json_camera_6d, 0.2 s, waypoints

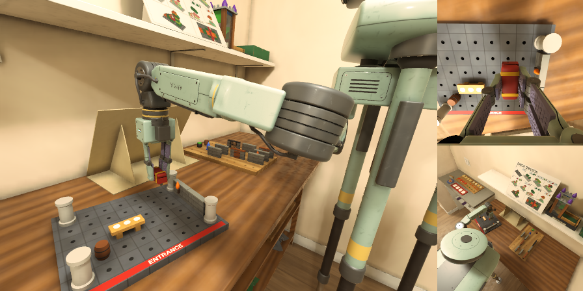R -167 72 552, -6 96 29, 75 -15 65, 25. Base. Camera 355, 6 -96 -28
{"arm": {"position": [-0.167, 0.072, 0.552], "rotation": [-0.662, -0.252, 0.706, 0.748, -0.151, 0.647], "gripper": 0.025}, "base": [0.000, 0.000, 0.000]}

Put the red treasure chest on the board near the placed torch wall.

{"arm": {"position": [-0.169, 0.078, 0.548], "rotation": [-0.660, -0.252, 0.708, 0.749, -0.145, 0.646], "gripper": 0.000}, "base": [0.000, 0.000, 0.000]}
